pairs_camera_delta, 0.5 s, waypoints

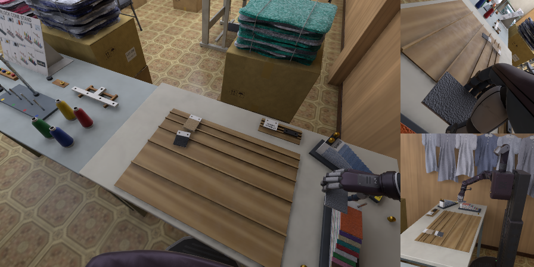R 402 175 534, 3 53 85, -90 -36 25, 54, tips 13 5 105, 18 71 106, 3 72 105, -10 72 102, -23 69 92. Base. Head 15 54. Camera 1438, 0 -58 -81

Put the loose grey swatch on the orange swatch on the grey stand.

position x=+44 y=+38 z=-19 rotation rx=-0.2 ry=+0.0 rz=+0.0 grip=-15 thumb thumb_x=+0 thumb_y=+11 thumb_z=+0 index index_x=+0 index_y=-7 index_z=+0 middle middle_x=+0 middle_y=-4 middle_z=+0 ring ring_x=+0 ring_y=-1 ring_z=+0 little little_x=+0 little_y=+0 little_z=+0 | base forward=+0 left=+0 turn_left=+0.0
